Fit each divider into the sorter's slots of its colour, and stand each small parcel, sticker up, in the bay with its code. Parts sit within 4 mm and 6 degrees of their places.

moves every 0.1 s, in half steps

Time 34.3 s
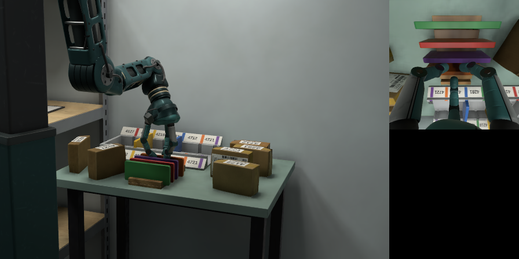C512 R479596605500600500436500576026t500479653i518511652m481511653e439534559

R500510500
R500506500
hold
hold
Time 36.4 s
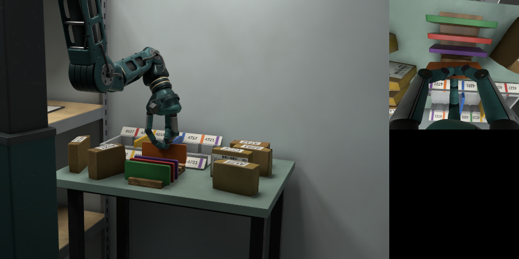C512 R480589607500600500427500568005t500492649i507504650m485508653e439534559

R522480538503462500500
R523486536503462500500
R523490536501462498500
R523494536503460500500
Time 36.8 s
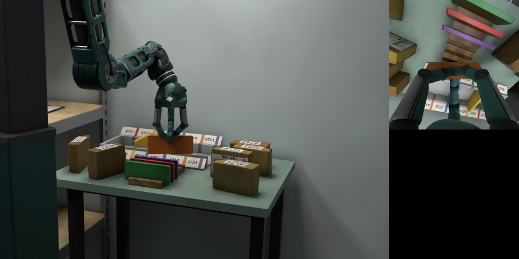C512 R485585615500600502411499546005t500492649i507504650m485508653e441533563

R522496538502460501500
R522498538502462501500
R522496538503462500500
R521498535503462500500
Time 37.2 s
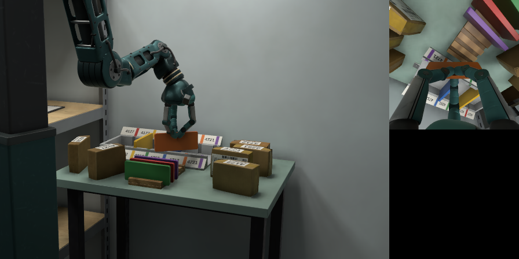C512 R489585623499600502402498519005t500492649i507504650m485508653e443532566

R522498538503462500500
R522500538503462500500
R522500538504462501500
R522500538503462502500
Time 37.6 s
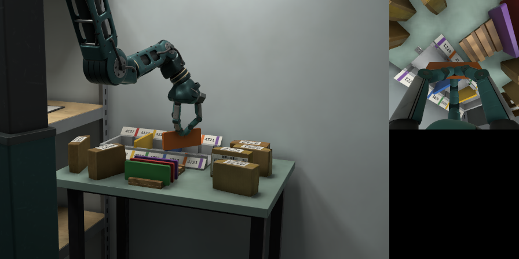C512 R493585630498600503400498495005t500492649i507504650m485508653e446531570

R522500538502462501500
R521500540502460501500
R522502538502460501500
R522502538502462501500
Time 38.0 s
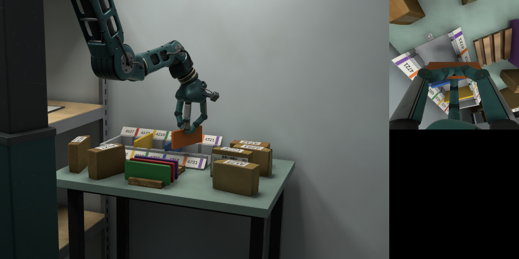C512 R498585639495600503407497464005t500492649i507504650m485508653e450528574

R521504540502462501500
R521506540503462502500
R518508533503466502500
R514510528502474501500
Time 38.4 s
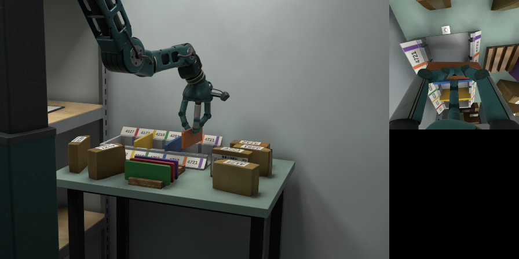C512 R502586647493600503419496441005t500492649i507504650m485508653e455524580

R509510519501482498500
R506508509501490498500
R500506503502494501500
hold
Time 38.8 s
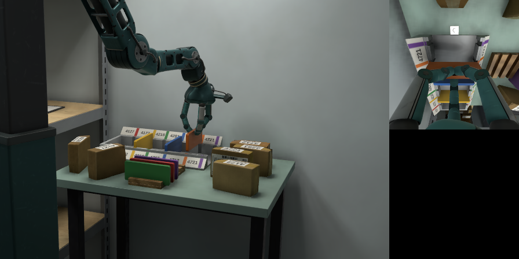C512 R503588649493600502425496434005t500492649i507504650m485508653e458522582

R500500500
hold
hold
R500504500497502500500
R498508499496502502500
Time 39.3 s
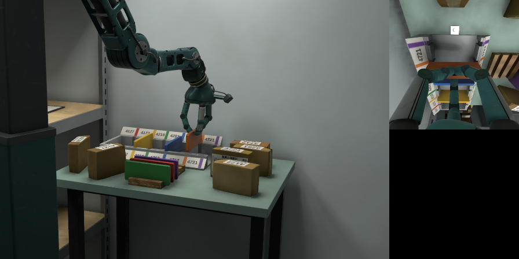C512 R504589649493600502425496434005t500492649i507504650m485508653e458522582

R500508500
R501508498
R501508498
R498508499
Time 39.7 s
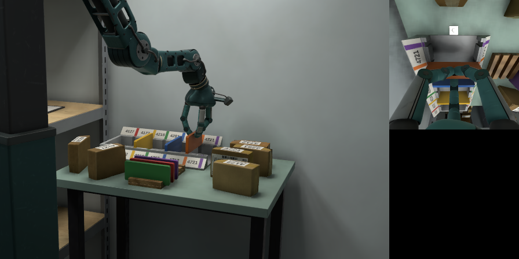C512 R504591649492600501425494434005t500492649i507504650m485508653e458521583

hold
hold
hold
R500510500
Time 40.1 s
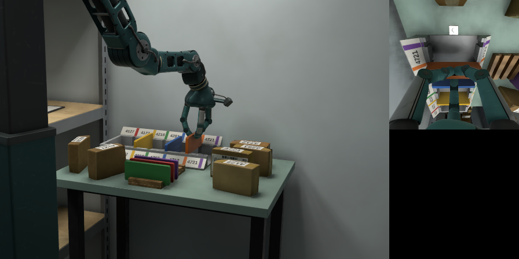C512 R503591649492600501425495434005t500492649i507504650m485508653e458521583

R500520500
R500528500
R500530500
R500526500
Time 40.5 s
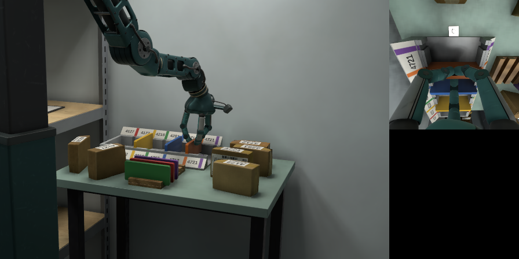C512 R503597649492600501425494434005t500492649i507504649m485508653e459520584

R500520500
R500512500
hold
hold
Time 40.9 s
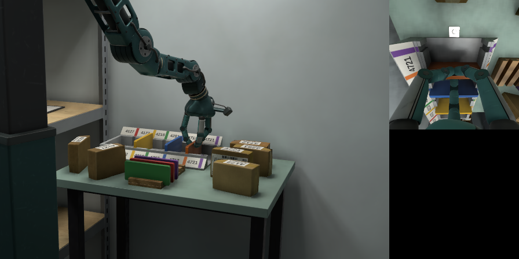C512 R504599649492600501425495434005t500493649i507504649m485508653e460519585

Rm522487486
R498504499t500502498i493496495m516491491
Rt500493501i504502500m505497496
R498502499t500486503i511507503m497502499
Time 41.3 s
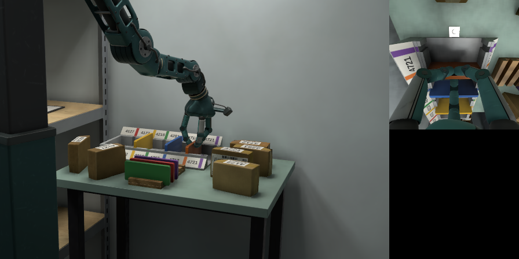C512 R503599649492600501425495434009t500489649i508505649m485509652e460519585

R498500499t500486504i513507504m496503500
R498496499t500489503i512507504m495503501
R500482500t500497501i505503501m497502500
R500470497500502500500i501501500
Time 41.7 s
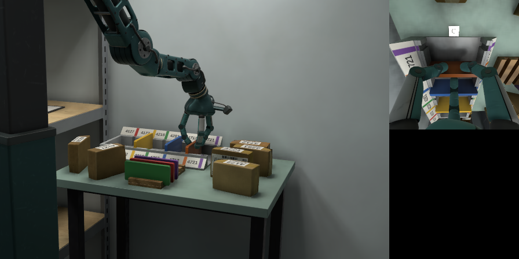C512 R503597649492600501425495434029t500477653i520512653m481511652e459520585

R494464488500512500500
R488466476500522500500m501500500
R480472466500530500500
R478480459500536500500
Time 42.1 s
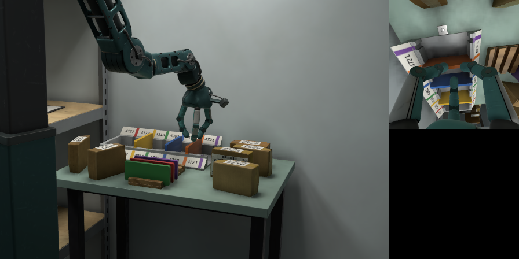C512 R500590644492600503415495448028t500478653i520511653m481511652e455525579

R475488457500538500500
R475494457498540499500
R475496457498540499500
R476498455500538500500
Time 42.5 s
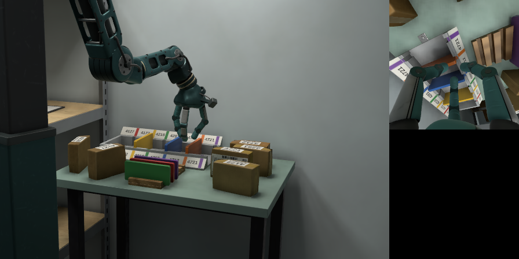C512 R495589635494600505404496474028t500478653i520511653m481511652e448529572

R476500455500538500500
R475500457499538502500
R475500457497538500500
R475500457498538499500
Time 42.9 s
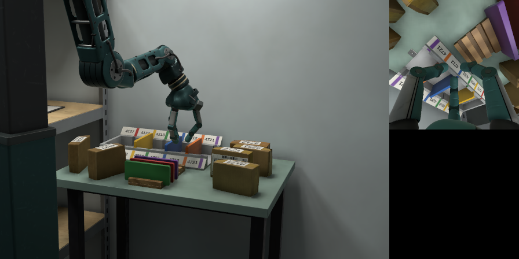C512 R491588627495600506400495497028t500478653i520511653m481511652e444532565

R475500457500540500500
R475500457500540500500
R476500455497538500500
R475500457497538500500
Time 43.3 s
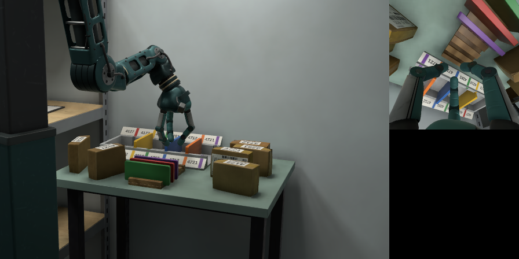C512 R485588617498600507404496529028t500478653i520511653m481511652e440534560

R475500457500538500500
R476500458500538500500
R476502455499538502500
R475502457499540502500
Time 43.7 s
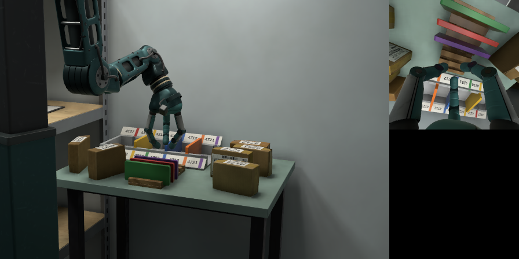C512 R480589608500600508416496554028t500478653i520511653m481511652e437535554

R475500457498538499500
R476500458498536499500
R480500466500530500500
R484500474499524502500
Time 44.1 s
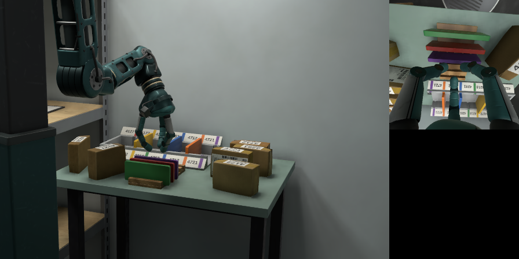C512 R476589600502600507431496572028t500478653i520511653m481511652e434536549

R492500484499516502500
R496500492499508502500
hold
hold
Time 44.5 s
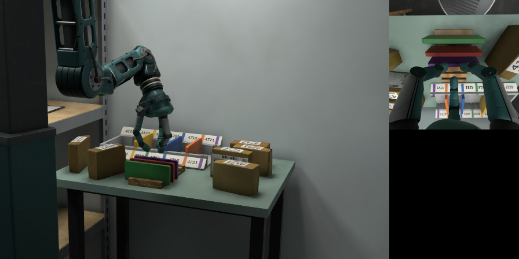C512 R475588598502600507435496576028t500478653i520511653m481511652e434536548

R500510500493500502500
R500522500486500505500
R502530501488500503500
R502530501
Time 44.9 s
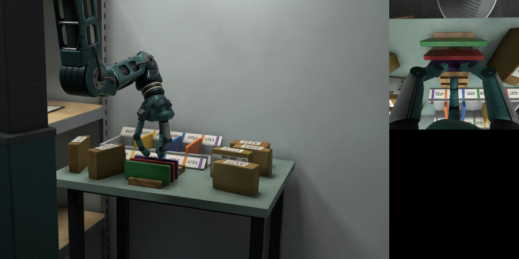C512 R475593598500600500436500576028t500478653i520511653m481511652e435536552

R500528500
R500522500
R500516500
R500510500
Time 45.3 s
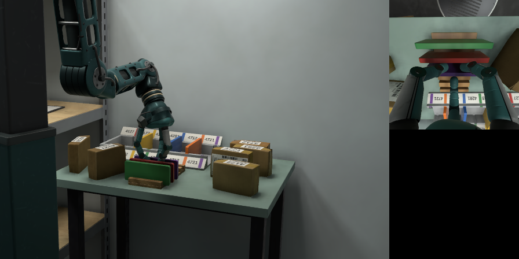C512 R475597598500600500436500576028t500478653i520511653m481511652e435536552

hold
hold
hold
Ri499500500
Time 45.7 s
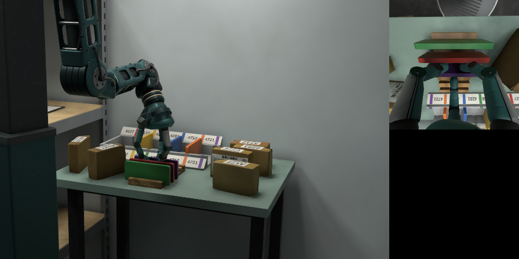C512 R475598598500600500436500576028t500478653i520511653m481511652e435536552

Rt500503500i497499500m502499500
Rt500509500i493496500m506496500
Rt500505500i497498500m503498500
Rt500505498i493496497m507496498
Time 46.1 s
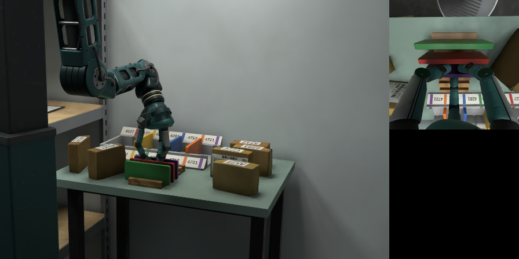C512 R475598598500600500436500576018t500484653i515509653m485509652e435536552

Rt500502500i498499500m501499500
R498500499i496498500m499500500
Rt500499501
Rt500501500m501500500
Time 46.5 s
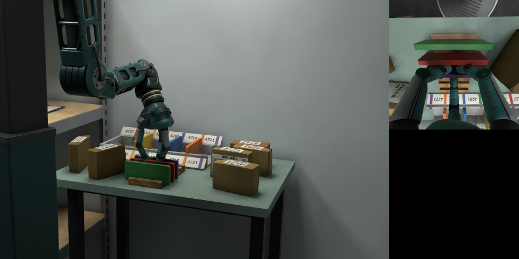C512 R475598598500600500435500576015t500485653i512507652m484509652e435536552

Rt500507497i493496496m509495496
Rt500513493i486492491m517490491
Rt500515491i482490487m521488487
Rt500512493i485491489
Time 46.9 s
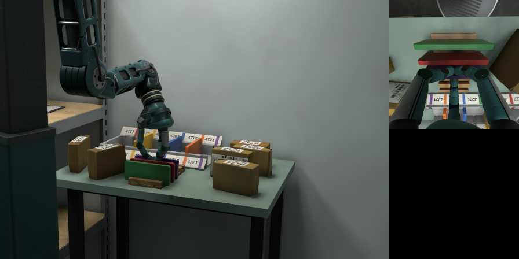C512 R475598598500600500435500576006t500492649i507504649m485508652e435536552

hold
R501498498i486492491
R500494497
R500480497500498500500
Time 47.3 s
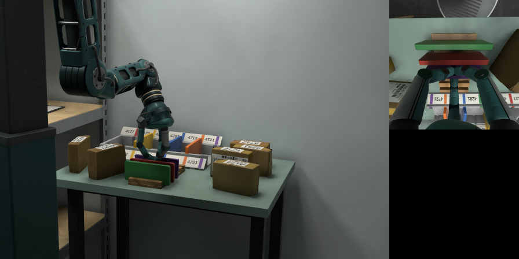C512 R475597598500600500435500576005t500492649i507504649m485508652e435536552

R502466501500496500500
R511456513500488500500
R520456524501478498500
R530464534503468500500
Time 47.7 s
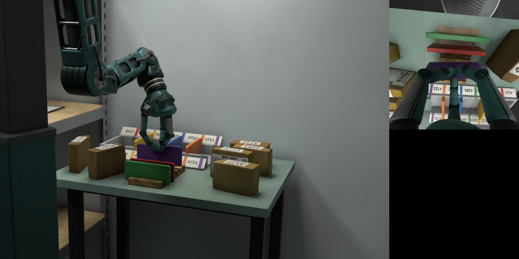C512 R477588601500600501427500569005t500493649i507504649m485509652e436536553

R535474538503464500500
R536484539502462501500
R536490539501462498500
R536494539501460498500
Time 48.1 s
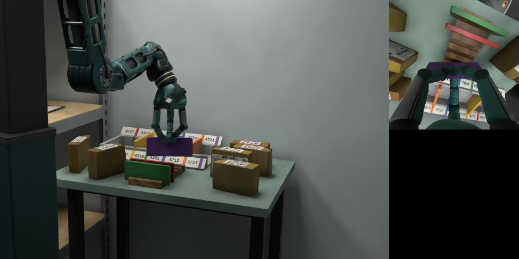C512 R485585609500600502411499546005t500493649i507504649m485509652e439535557

R535494540503460500500
R535496540503462500500
R536498539503462500500
R536500539503462500500
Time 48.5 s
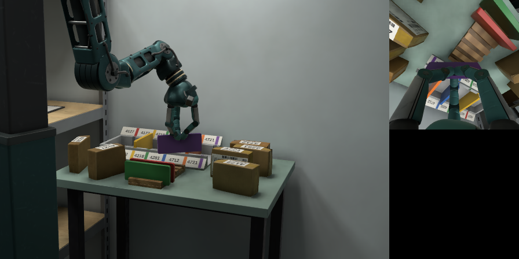C512 R492585617499600503402499520005t500493649i507504649m485509652e442533562

R535500540504462501500
R535500540504462501500
R535498540502460501500
R535498540502460501500
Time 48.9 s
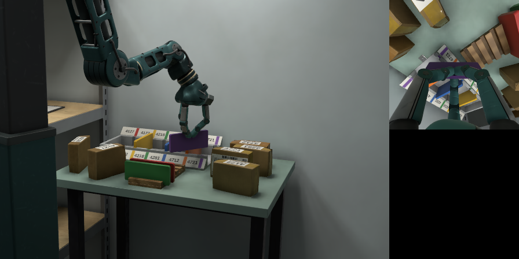C512 R499585625497600503400497492005t500493649i507504649m485509652e446532566

R535500540503462500500
R535502540503462500500
R535500540502462501500
R535500540503462502500
